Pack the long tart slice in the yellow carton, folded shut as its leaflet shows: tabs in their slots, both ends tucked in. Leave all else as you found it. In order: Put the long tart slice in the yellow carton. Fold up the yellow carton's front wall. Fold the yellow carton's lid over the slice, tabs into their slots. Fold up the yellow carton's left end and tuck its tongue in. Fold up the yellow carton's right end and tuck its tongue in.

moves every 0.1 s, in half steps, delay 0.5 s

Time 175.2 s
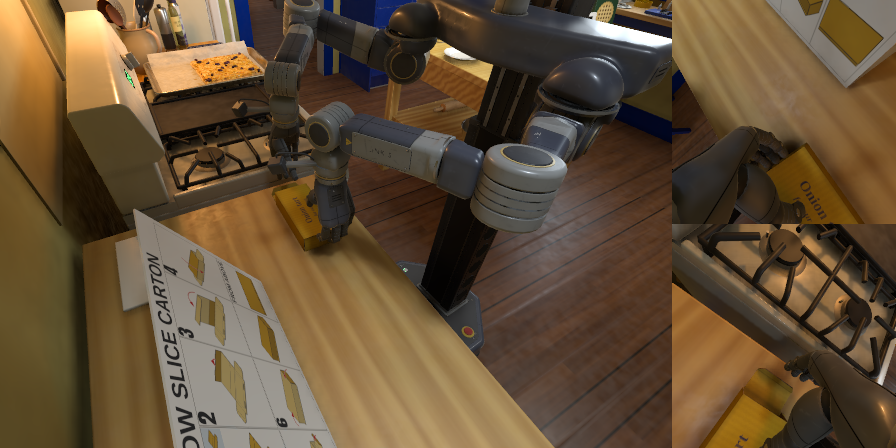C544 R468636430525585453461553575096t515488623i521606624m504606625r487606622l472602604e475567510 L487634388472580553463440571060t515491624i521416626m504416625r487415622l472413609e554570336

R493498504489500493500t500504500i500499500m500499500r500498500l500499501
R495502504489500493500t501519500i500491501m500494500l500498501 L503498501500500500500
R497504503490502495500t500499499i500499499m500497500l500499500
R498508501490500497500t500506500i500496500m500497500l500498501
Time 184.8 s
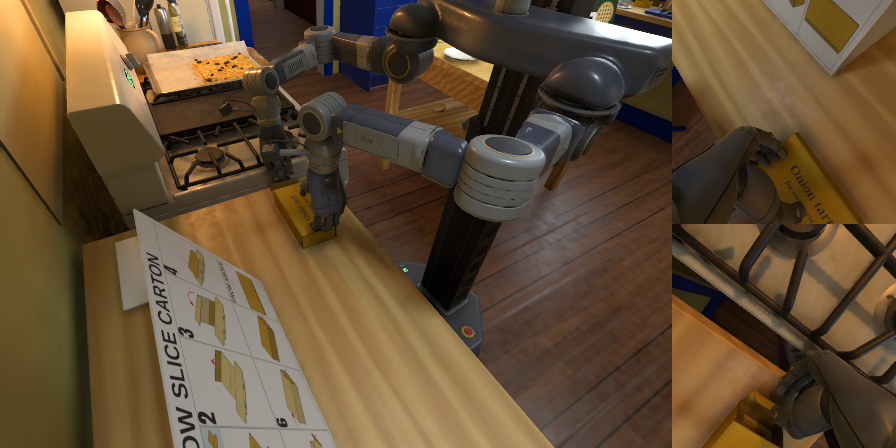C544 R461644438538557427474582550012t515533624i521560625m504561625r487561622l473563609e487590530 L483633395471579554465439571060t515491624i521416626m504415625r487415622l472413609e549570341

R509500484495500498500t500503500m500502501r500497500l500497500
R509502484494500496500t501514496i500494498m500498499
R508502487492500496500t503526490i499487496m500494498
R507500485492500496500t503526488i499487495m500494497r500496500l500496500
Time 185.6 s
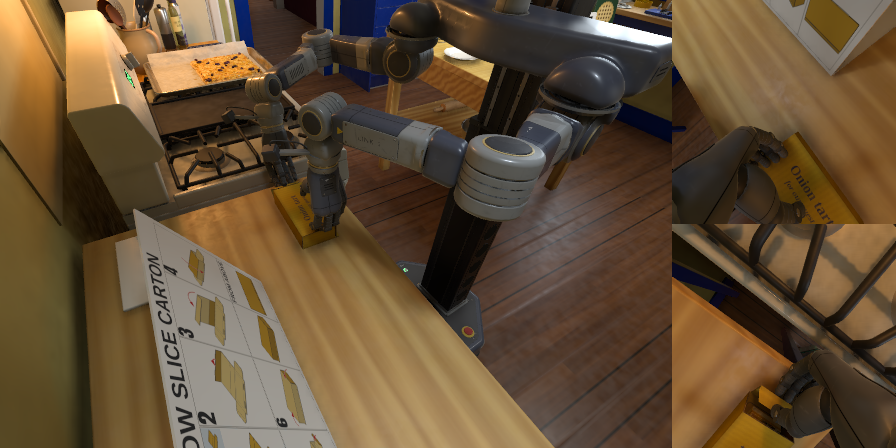C544 R464645433539553424476585547004t516539623i521558624m504558624r487559622l472561609e486592528 L483633395471579554465439571060t515491624i521416626m504415625r487415622l472413609e549570341

R509496484487500492500t501509497i499497499m500498500r500499500
R511492482490500495500t500502499i500501500m501500500r499502501l500501500 Lm499495501
R512490481t500502499i500502500m500501500r499503501l500502500
R511490483t500501499i500503500m500502500r500505500l500504500
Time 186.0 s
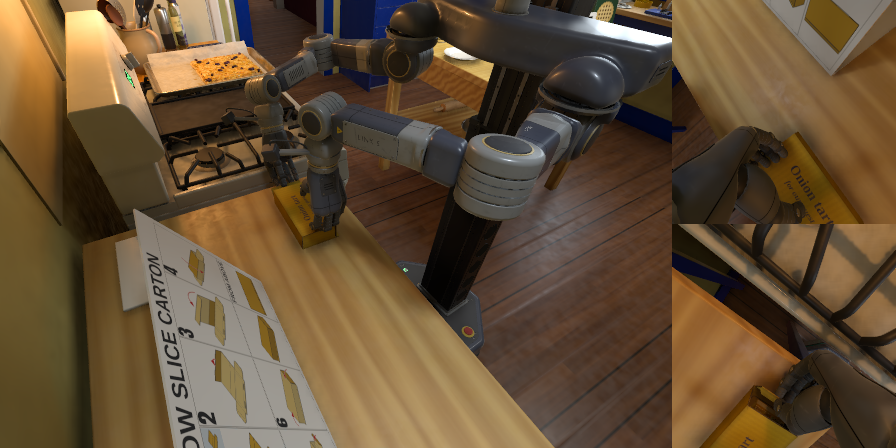C544 R464644431541545420479589540000t515541622i521555623m504556623r487556622l472557609e487596529 L483633395471579553465439571060t515491624i521416626m504415625r487415622l472413609e549570340

R508492487500500500500t500498499i500504500m500503499r500505500l500505500 Li501481498m500495501
Rt500496500i500504500r500504500
Rt500495501m500501500l500503500
Ri500503501m500501500 Li501481499
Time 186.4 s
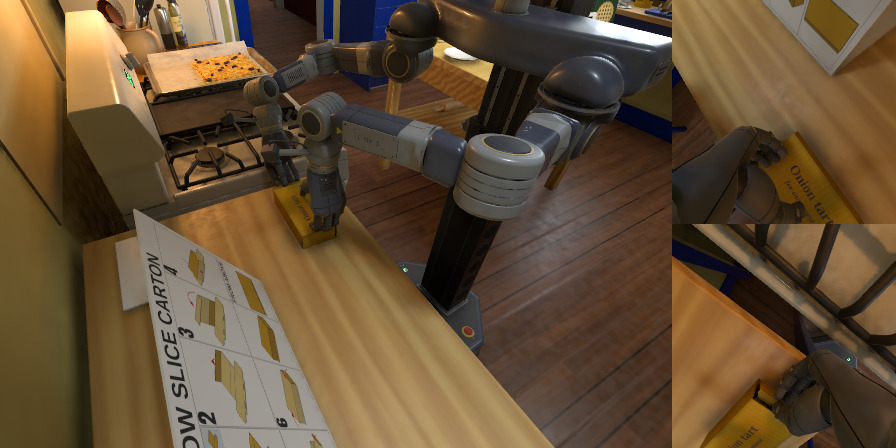C544 R465642429543538418482593533003t515538623i521555623m504557624r487555622l472556609e488598529 L483633395471579554465439571060t515491624i521416625m504415625r487415622l472413609e549570340

Rt500499500
R505492496505500502500t500488501i500514502m500511501r500509500l500512500
R503480497515500507500t500487501i500518502m500514501l500510500e482458491
R499470503524500513500t500488501i500516501m500511501r501510500l500510500e476438487 Lm500496501
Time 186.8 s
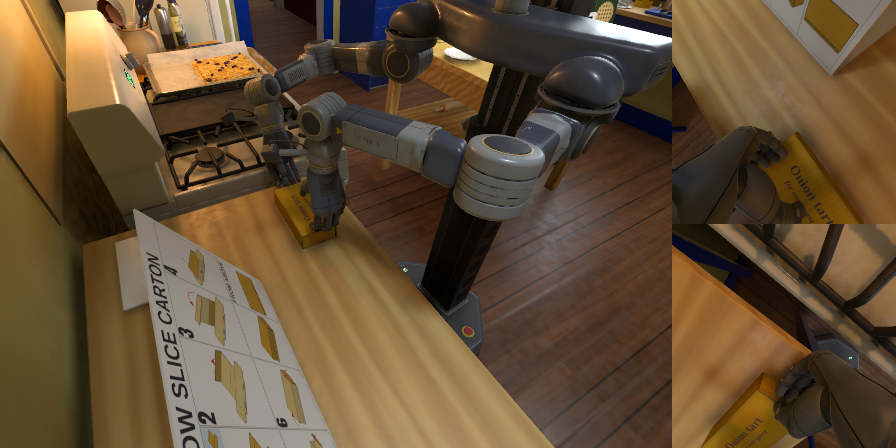C544 R466641428543538418482593534007t515538622i521559623m504561623r487560622l472561609e487598529 L483633395471579554465439571060t515491624i521416625m504415625r487415622l472413609e549570340

R494464508529500516500t500491501i500507501m500505501r500509500l500507500e477430482
R496454508530500515500t500491501i500503501m500504501r500510500l500508500e473424471
R500444500533500516500e474416460
R506450492533500516500t500492500i500503500m500506500r500507500l501506500 Lm500496500
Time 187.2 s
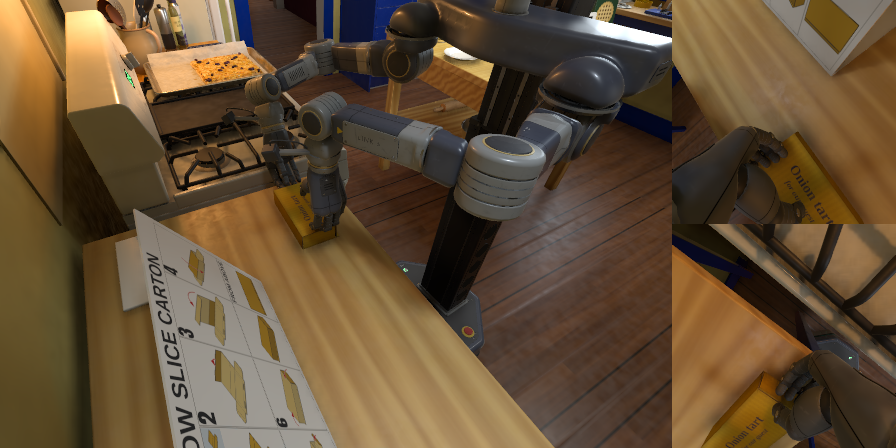C544 R466640427542541419481591536021t515531623i521567624m504567624r487565622l472568609e486594528 L483633395471579554465439571060t515491624i521416626m504415625r487415622l472413609e549570340

R509466484533500516500 Li501480497
R507484483524500513500l500503500e479472452 Lm499496500
R503496490510500505500l500501500
R500500500503500501500 Li502480497
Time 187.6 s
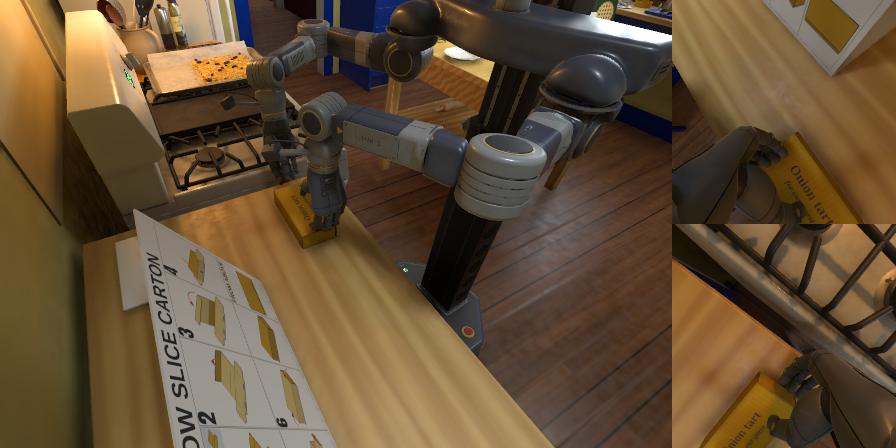C544 R465632429536562431471578555044t515519624i521578626m504576625r487577622l472579609e480576522 L483633395471579554465439571060t515491624i521416626m504415626r487415622l472413609e549570340

R501500502
hold
R502494512503494501500t500497500i500503500m500503500r500503500l500503500e503504508 L504514499i502480498
R502482537506486504500e511508526 L504508499
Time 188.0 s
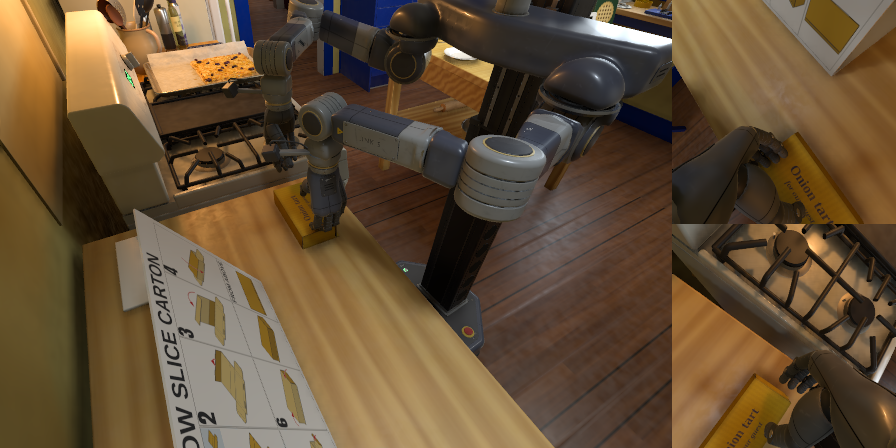C544 R466626427528579445464562570054t515513624i521581626m504581625r487582622l473583609e476569512 L483633395471579554465439571060t515491624i521417625m504416625r487415622l472413609e549570340

R500472557508480506500e517508538 L504500499m500497501
R502470563511478507500e520502540 L504494499
R504470560511478507500e521498537 L504484494i501484498m500501500
R505470558511478507500 L504470494i500489498m500503499
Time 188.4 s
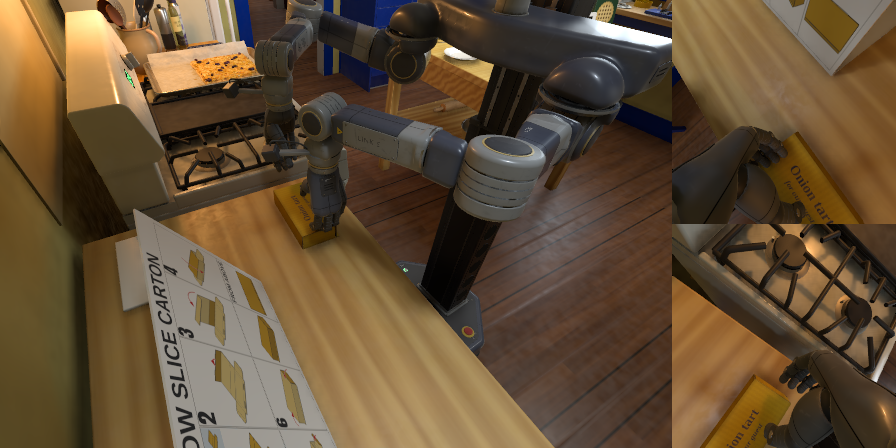C544 R466626428528579446463561570054t515512624i521581626m504581625r487582622l472584609e476569513 L483633395471579554465439571060t515491624i521416625m504415625r487415622l472413609e549570341

R505476545508482506500 L519462481500504500500i499500500
R503488522 L546462457495514498500i499514502
L567468437490522497500i499517502m500501500
R503500497500500500500 L572470431488524496500e565472461
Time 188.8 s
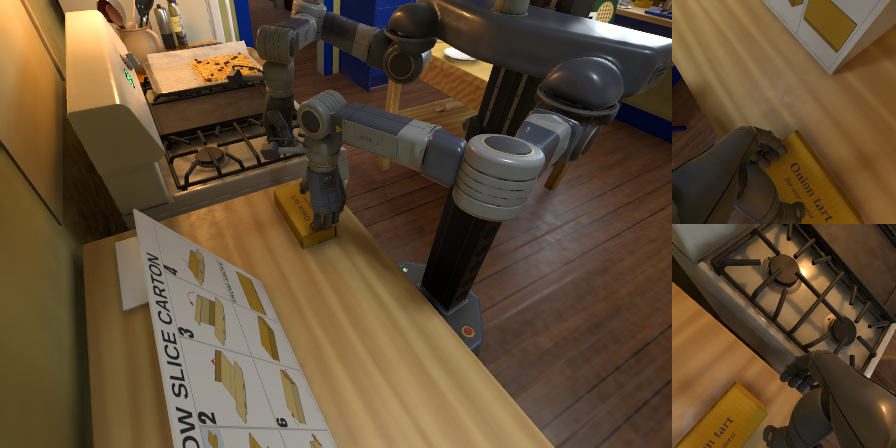C544 R466620441532584456450554567059t515510624i521584626m504584625r487585622l472587609e481569521 L483631396471579555465438570067t515491624i522405625m504412626r487415622l472413609e549569340

L570470434488522496500i500506500e567470467
L569470436488522496500e568474470
L553478450490518497500i500501500e552482480
L526488478
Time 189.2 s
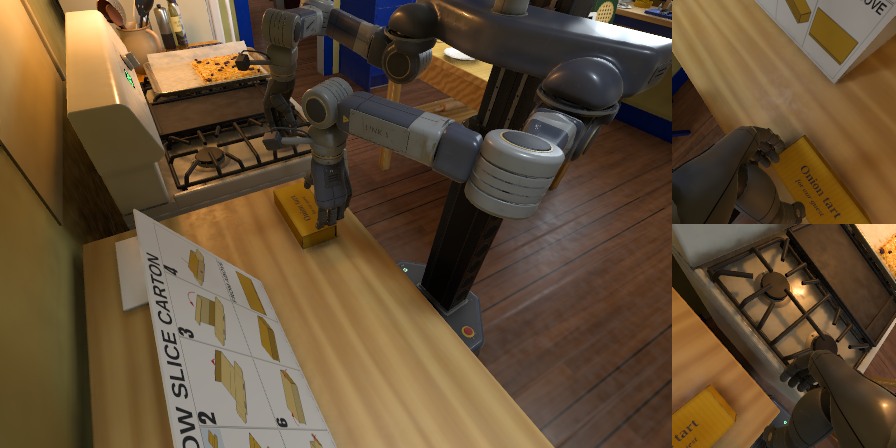C544 R467616449533587463442550564059t515510624i521584626m504584625r487585622l472587609e484568525 L490624389476581554469441574066t515491624i522406625m504415625r487415622l472413609e558565334

hold
hold
hold
hold
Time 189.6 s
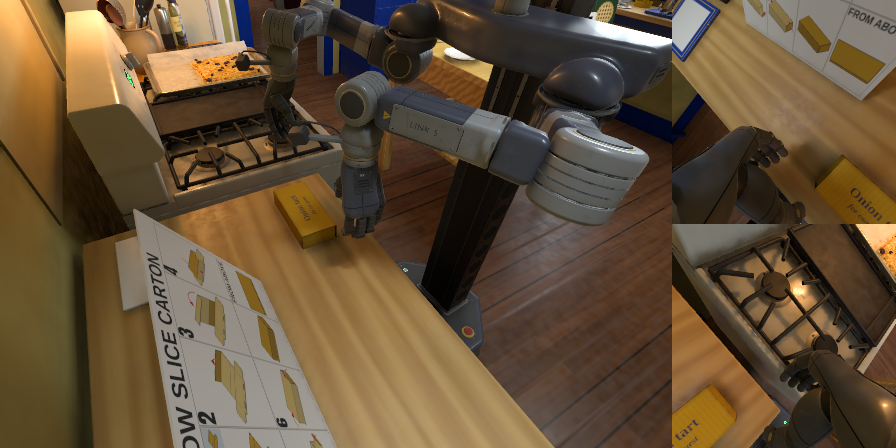C544 R467616449534587463442550564059t515510624i521584626m504584625r487585622l472587609e484568525 L505617374487586550481449584061t515491624i521415625m504416625r487415622l472413609e572559328

hold
R505500502
R505500502 L502500499
hold
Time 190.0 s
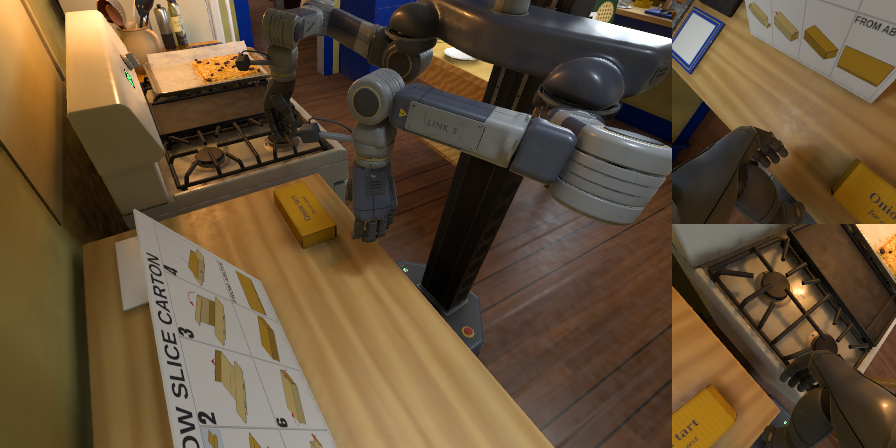C544 R466617449534587463442550564059t515510624i521584626m504584625r487585622l472587609e484568525 L506617373488586549482449584060t515491624i521415625m504416625r487415622l472413609e572559328

hold
hold
hold
hold
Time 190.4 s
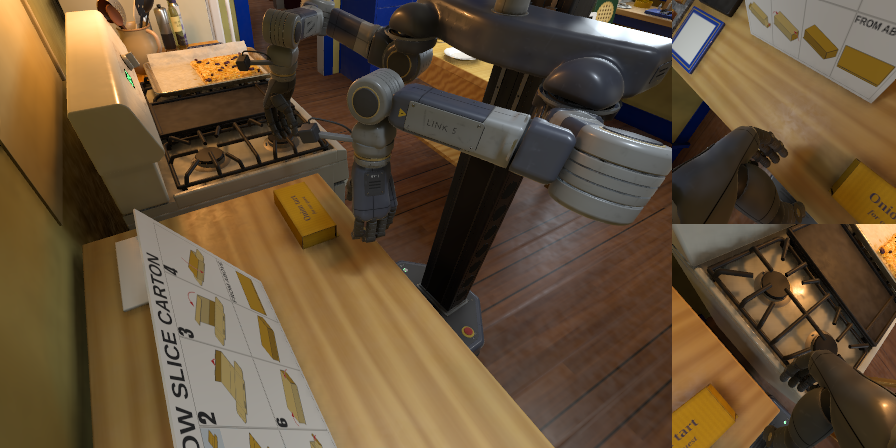C544 R467617449533587463442550564059t515510624i521584626m504584625r487585622l472587609e484568526 L506617373488586549482449584060t515491624i521415625m504416625r487415622l472413609e572559328

hold
hold
hold
hold
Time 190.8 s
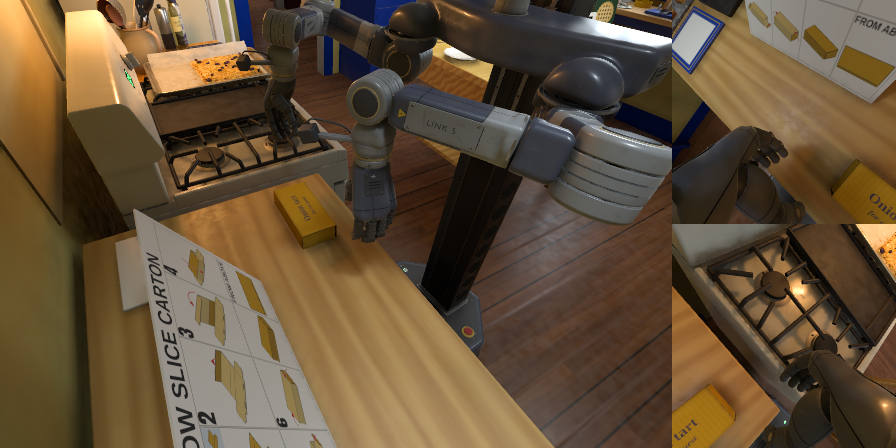C544 R467617449534587463442550564059t515510624i521584626m504584625r487585622l472587609e484568526 L506617372488586549482449584060t515491624i521415625m504416625r487415622l472413609e572559328

hold
hold
hold
hold
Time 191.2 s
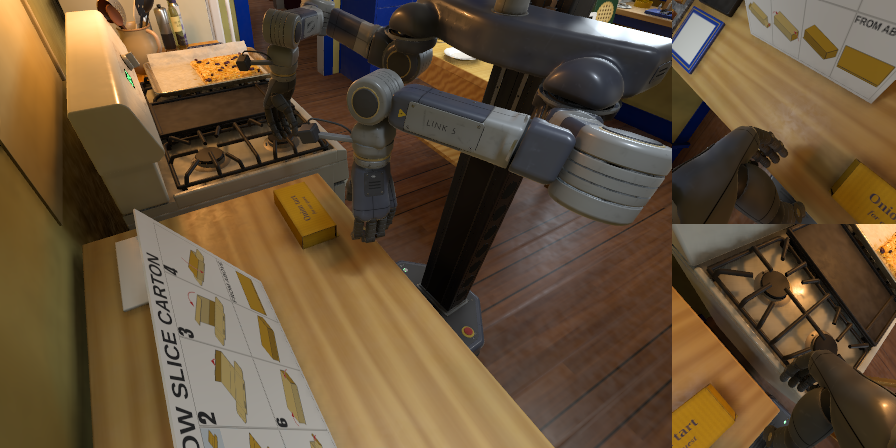C544 R467617449534587463442550564059t515510624i521584626m504584625r487585622l472587609e484568526 L506617373488586549482449584060t515491624i521415625m504416625r487415622l472413609e572559328

done
